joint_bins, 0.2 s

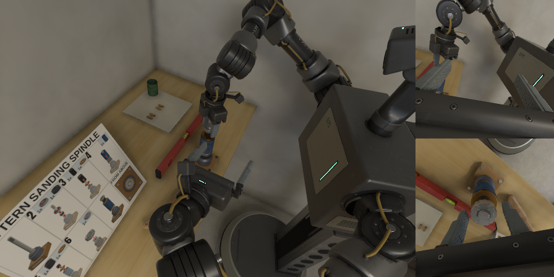R joints 124 13 -110 105 -70 29 149, 484 -96 232, 0 0 -100, -55 84 0, 58. L joints 66 45 -30 108 -59 55 -96, 431 150 400, -37 -93 -7, -92 36 14, 110. Torso joints 783. Camera 473 477 829, 1 -66 -75, -98 -15 11

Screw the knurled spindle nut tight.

130 128 129 128 127 130 128 135 128 128 128 128 128 128 128 255 128
